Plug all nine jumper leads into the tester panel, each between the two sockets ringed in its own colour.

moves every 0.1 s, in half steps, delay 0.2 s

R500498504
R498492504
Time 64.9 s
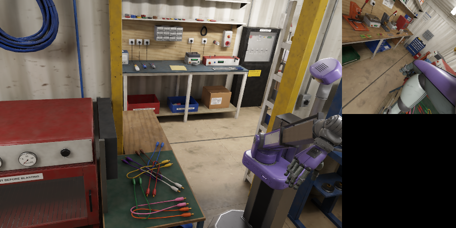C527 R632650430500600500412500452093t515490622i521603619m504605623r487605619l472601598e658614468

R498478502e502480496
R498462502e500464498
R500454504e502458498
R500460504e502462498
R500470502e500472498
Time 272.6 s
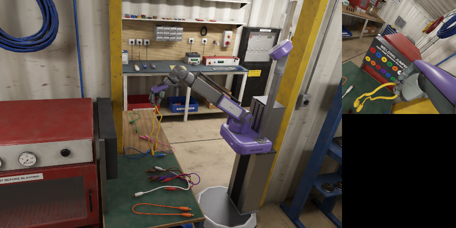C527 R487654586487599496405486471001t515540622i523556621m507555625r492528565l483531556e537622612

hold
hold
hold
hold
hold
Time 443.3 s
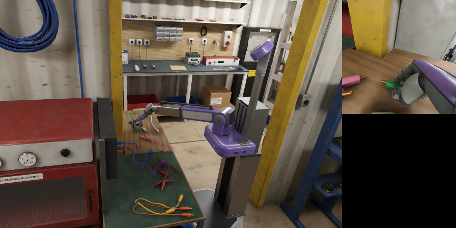C527 R446785729500587451403488478015t516531622i523561623m506562623r492529571l484530562e493741750

Rr500499496l500500498
hold
Rt504529486r500500496l500501499
Rt503523491i497488497m500489496r500500498
R502500500t501508498i499496499m500496499r500501500l500500501
R502496502t500499500i500501500m500501500r500500502
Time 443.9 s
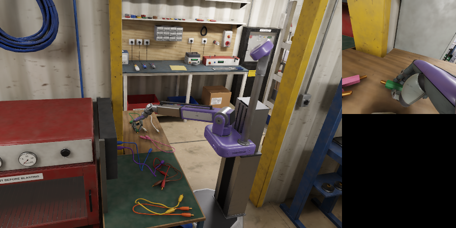C527 R446785729500587451403488478015t516531622i525560622m506561623r492528566l483530557e493741750

R501488506l500499501
R499480512t500500499i500501500m500501499
R498470516t500500499i500501500m500501499
R496464518t500498500i500503501m500503500
R496464518t500495499i500508500m500507500r500501503l500500502
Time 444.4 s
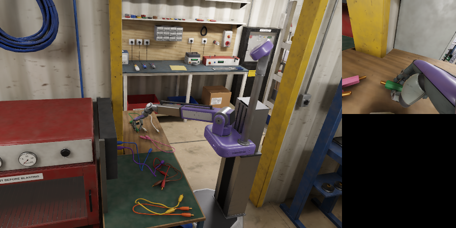C527 R446782731500587451403488478019t516528622i525562623m506563623r492528568l483530558e492738751

R498472516t500495500i500509500m500507500r500502505l500501505
R499482510t499497500i499506500m500505500r499502507l499502509
R500492502r499502507l499502509
Rl499502507
Rt500501500l500501502
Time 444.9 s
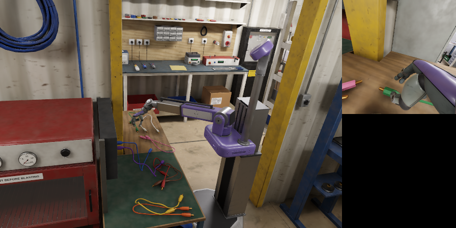C527 R445776735500587451403488478032t515523622i524571624m506571622r491530574l482531564e491733754

Rl500501502
R500492500
R500480502
R499472514500498500500
R495470531500494500500
